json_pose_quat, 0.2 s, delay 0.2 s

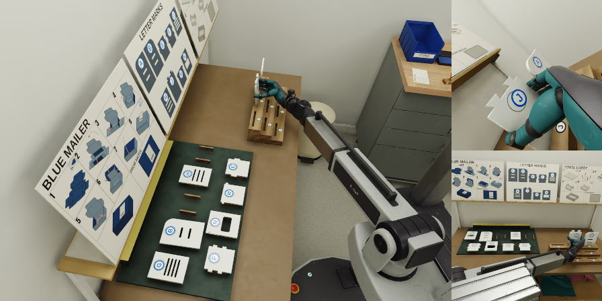R 269 -844 151, 94 -34 -8, -34 -94 5, 90, tips 15 -8 122, 22 98 121, 4 97 123, -13 97 120, -28 92 103. Base. Camera 676 371 1139, -14 -65 -75, -98 19 3
{"arm": {"position": [0.269, -0.844, 0.151], "rotation": [0.133, 0.726, -0.111, 0.666], "gripper": 0.090, "thumb": [0.015, -0.008, 0.122], "index": [0.022, 0.098, 0.121], "middle": [0.004, 0.097, 0.123], "ring": [-0.013, 0.097, 0.120], "little": [-0.028, 0.092, 0.103]}, "base": [0.000, 0.000, 0.000]}

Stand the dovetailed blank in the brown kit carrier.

{"arm": {"position": [0.263, -0.843, 0.143], "rotation": [0.137, 0.701, -0.108, 0.691], "gripper": 0.075, "thumb": [0.015, 0.007, 0.124], "index": [0.022, 0.094, 0.122], "middle": [0.004, 0.090, 0.123], "ring": [-0.013, 0.095, 0.120]}}
